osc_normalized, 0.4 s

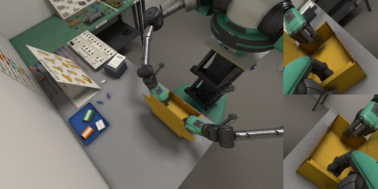R 484 -33 838, 3 -2 -100, -14 99 -3, 24, tips 15 27 124, 24 66 125, 6 67 125, -10 40 66, -21 39 59. L 460 177 837, 3 -4 -100, -13 99 -4, 10, tips 15 -39 123, 23 -64 124, 6 -63 124, -10 -44 57, -22 -40 51. Base. Camera 713 238 1559, -20 -45 -87, -81 57 -12

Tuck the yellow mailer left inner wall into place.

[0.000, 0.000, 0.000, 0.000, 0.000, 0.000, 0.50, 0.000, 0.000, 0.000, 0.000, 0.000, 0.000, 0.000, 0.000, 0.000, 0.000, 0.000, 0.000, 0.000, 0.000, 0.000, 0.001, -0.006, -0.006, 0.137, 0.019, -0.005, 1.00, -0.030, 0.220, 0.126, 0.009, -0.081, 0.026, 0.001, -0.083, 0.037, -0.001, -0.009, 0.013, -0.005, 0.002, 0.004, 0.000, 0.000, 0.000]
